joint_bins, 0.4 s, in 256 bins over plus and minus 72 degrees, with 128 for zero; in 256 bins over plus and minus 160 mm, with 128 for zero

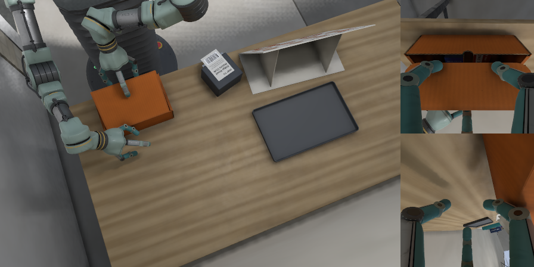R joints 50 11 -22 62 95 -107 -66, 636 -73 871, 11 63 -77, -52 69 50, 65, tips 0 -41 147, 34 20 146, -35 20 147. L joints 95 4 -107 118 95 -101 89, 430 -44 935, 42 -1 -91, -44 87 -21, 96, tips 0 55 146, 50 -27 147, -48 -28 147. Torso joints 384. Base. Camera 952 4 1956, -24 12 -96, 38 92 2

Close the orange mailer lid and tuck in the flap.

128 128 128 128 128 128 129 122 128 128 128 129 128 128 128 128 128 121 132 134 116 136 134 107 139 128 122 128 120 133 128 133 131 128 126 128 128 128
